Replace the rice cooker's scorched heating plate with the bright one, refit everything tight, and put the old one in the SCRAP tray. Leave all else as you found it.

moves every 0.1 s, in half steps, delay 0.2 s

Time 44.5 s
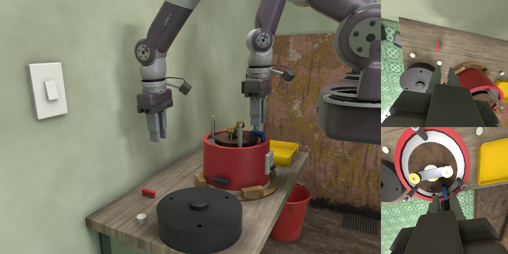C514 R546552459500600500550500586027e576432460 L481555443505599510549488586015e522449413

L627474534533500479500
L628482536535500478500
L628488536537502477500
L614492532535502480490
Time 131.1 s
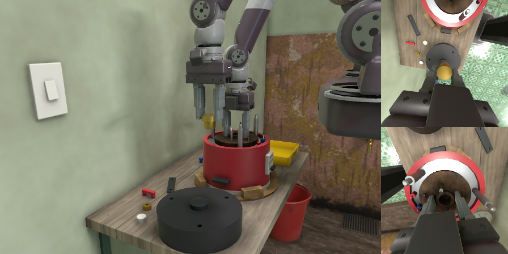C514 R530562462500600500413500550043e567446463 L509538416501600500587499451036e549427396

R502500499500500500490
R502500499500500500490
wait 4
R502480499
R502462499
R500448500
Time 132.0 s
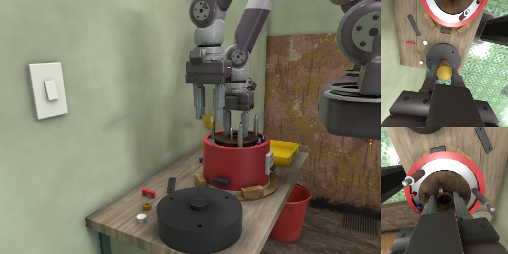C514 R530562462500600500413500550043e567446463 L509538416501600500587499451036e549427396

R503446501
R503444501
R503444503
R510440511
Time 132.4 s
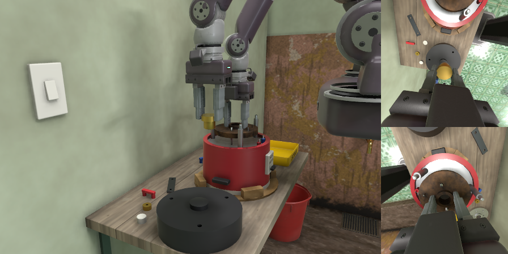C514 R530551462500600500413500550043e573438463 L509538416501600500587499451036e549427396

R520436523
R538440546
R555450570
R569466587
